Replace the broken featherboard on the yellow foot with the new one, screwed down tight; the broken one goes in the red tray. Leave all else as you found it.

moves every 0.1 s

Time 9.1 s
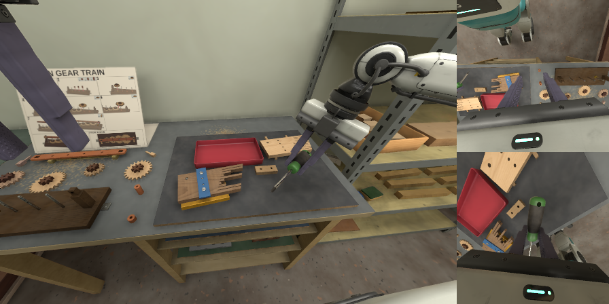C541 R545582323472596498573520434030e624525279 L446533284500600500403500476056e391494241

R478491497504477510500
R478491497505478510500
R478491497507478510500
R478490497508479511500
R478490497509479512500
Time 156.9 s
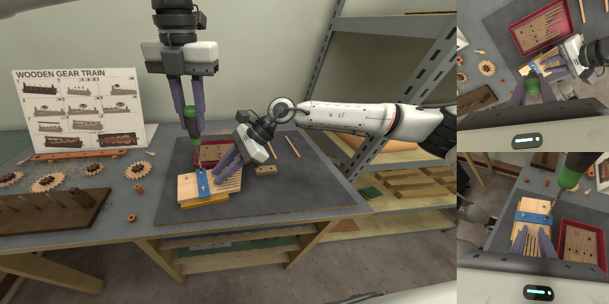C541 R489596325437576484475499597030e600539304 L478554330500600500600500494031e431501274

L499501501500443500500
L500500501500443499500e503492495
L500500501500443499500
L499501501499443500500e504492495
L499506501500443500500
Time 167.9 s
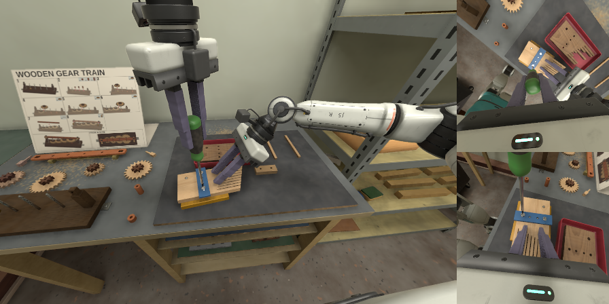C541 R489596325437576484475499597030e600539304 L482553314500600500547500588031e427488263

L500500501500450500500
L500500501500469500500
L499501502
L499501502500499500500
hold
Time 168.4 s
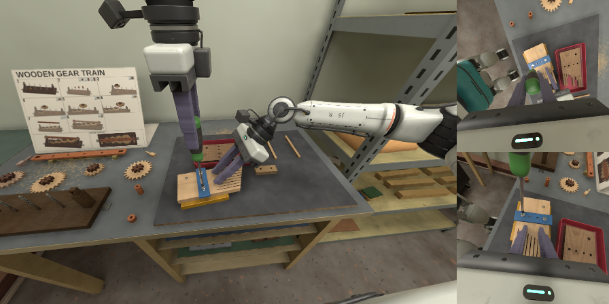C541 R490596325437576484475499597030e600539304 L482553314500600500501500600031e430485261

hold
L501501501
L501503501
L500506502
L500507502
hold
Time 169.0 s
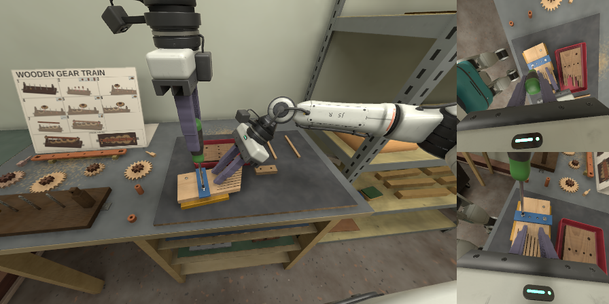C541 R490596325437576484475499597030e600539304 L482554315500600500501500600031e430486261

L500504501
hold
hold
L499504502499524500500e496505504
L500505502499549500500e492511508
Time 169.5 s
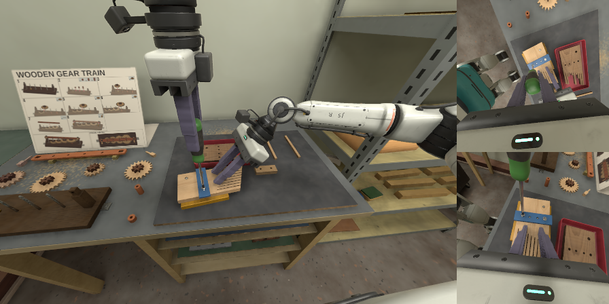C541 R489596325437576484475499597030e600539304 L482554315499600500516500599031e429487262

L500505502499558500500e490514510
L499505502500558499500e489515511
L499505502499558499500e490515510
L500505502499559500500e493515510
L500505502500559500500e493515510
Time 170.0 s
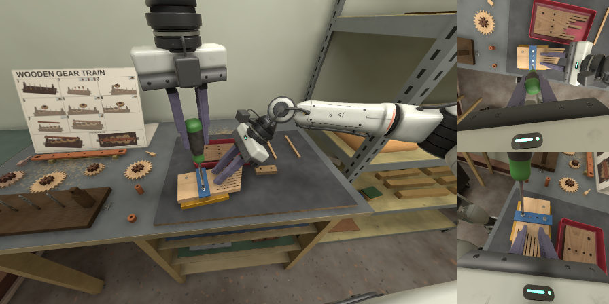C541 R490596325437576484475499597030e600539304 L482554315499600500595501530031e425493267

L500504502500559499500e493514509
L500504502499559499500e494514508
L500504502500558500500e495514508
L500504501500558499500e495514508
L500504502499559499500e496513507
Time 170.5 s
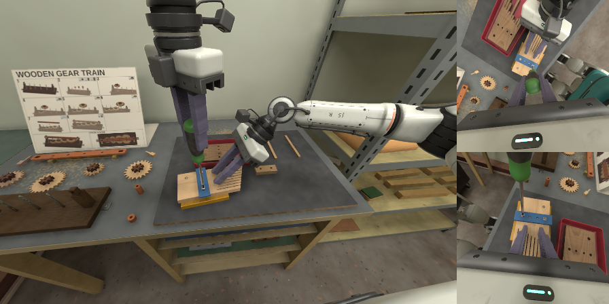C541 R489596325437576484475499597030e600539304 L482554314499600501569501428031e423500271

L500504502499559500500e497513507
L500504501500558500500e497513507
L500504501500558499500e496513506
L500504502499559499500e498513506
L500504502499559500500e499510505
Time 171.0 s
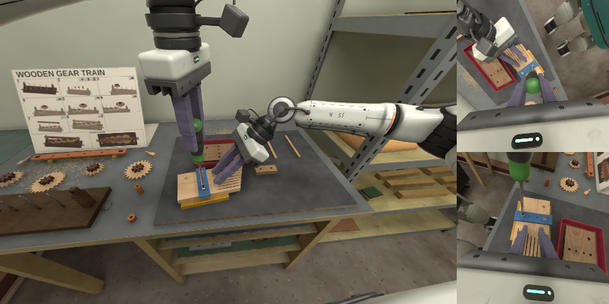C541 R490596325437576484475499597030e600539304 L482554315500600500466500406031e422506275

L500504501500559500500e498503501
L500504501499559499500e498503501
L499504501499558499500e497502500
L500504501499558500500e499501500
L500504501499555500500e499505502
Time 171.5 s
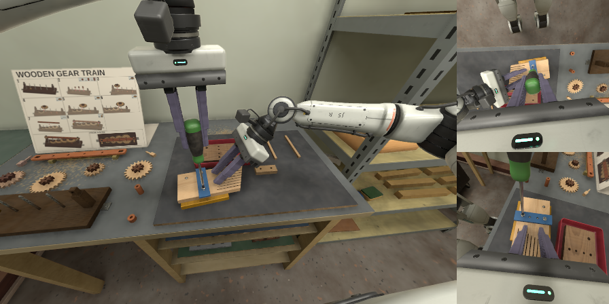C541 R490596325437576484475499597030e600539304 L482554314500600501401500489031e422507275

L500504501499534500500
L499504501499512499500
hold
hold
L501499501500497500500
